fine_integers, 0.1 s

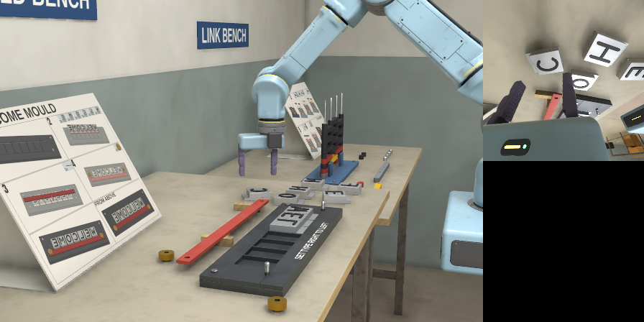R 588 -55 70, 0 0 -100, -87 -49 0, 64. Camera 148 1358 383, 34 -92 -19, -94 -34 0
58837,-5514,7045,-27137,15800,-13,6444

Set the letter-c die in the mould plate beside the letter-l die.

59066,-5849,6445,-27182,15762,-99,6445
